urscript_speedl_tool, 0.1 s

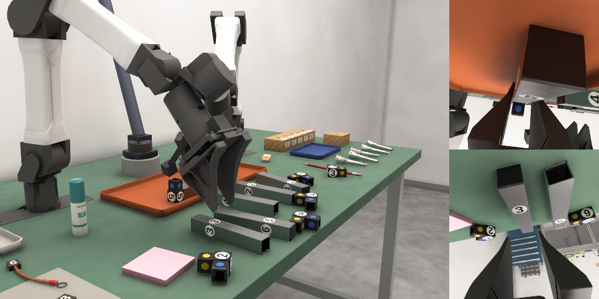R -6 237 671, 52 75 -41, 62 -1 78, 41. L -63 284 899, -41 71 -58, 81 -1 -59, 26. Camera 1103, 0 22 98, 100 -1 0

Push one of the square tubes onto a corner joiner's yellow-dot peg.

speedl(in_tool([0.000, 0.000, 0.000, 0.00, 0.00, 0.00]), a=5) # right
rq_move(113) # right
speedl(in_tool([0.000, 0.000, 0.000, 0.00, 0.00, 0.00]), a=5) # left
rq_move(121) # left
